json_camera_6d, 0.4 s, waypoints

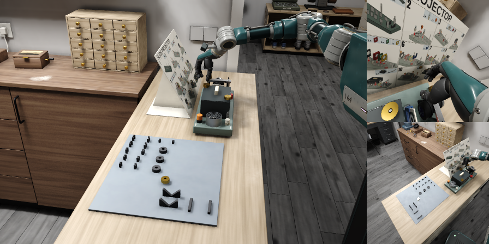R 91 -202 1528, -3 87 48, -61 -40 68, 32, tips 16 23 124, 24 70 125, 6 70 125, -10 40 66, -21 39 59. Base. Camera 695, 2 -87 -49
{"arm": {"position": [0.091, -0.202, 1.528], "rotation": [-0.791, 0.273, -0.547, -0.611, -0.400, 0.684], "gripper": 0.032, "thumb": [0.016, 0.023, 0.124], "index": [0.024, 0.070, 0.125], "middle": [0.006, 0.070, 0.125], "ring": [-0.010, 0.040, 0.066], "little": [-0.021, 0.039, 0.059]}, "base": [0.000, 0.000, 0.000]}

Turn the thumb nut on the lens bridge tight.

{"arm": {"position": [0.136, -0.209, 1.544], "rotation": [-0.792, 0.271, -0.547, -0.610, -0.400, 0.684], "gripper": 0.032, "thumb": [0.015, 0.024, 0.125], "index": [0.023, 0.070, 0.125], "middle": [0.006, 0.070, 0.125], "ring": [-0.010, 0.040, 0.065], "little": [-0.021, 0.039, 0.059]}, "base": [0.000, 0.000, 0.001]}
